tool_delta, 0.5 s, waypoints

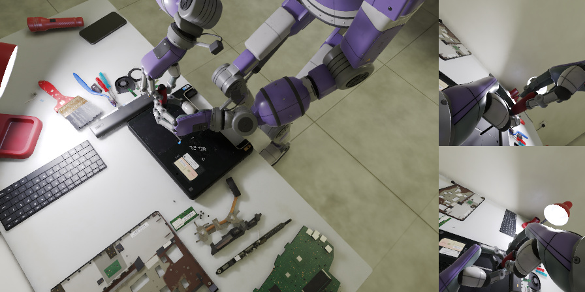R -90 632 469, 0 100 -5, -89 -2 -46, 11, tips 15 34 123, 24 59 124, 7 63 124, -10 43 56. L -101 681 470, -80 2 60, 60 5 80, 10, tips 16 -30 125, 21 -54 126, 4 -55 125, -10 -35 99. Base. Camera 788, 7 89 45, 100 -8 0

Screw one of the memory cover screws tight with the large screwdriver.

R499500500499499510489t502526489i498489495m499485493r500499501 L500500500500500500501i500500500m500500500r500499500 B500500500
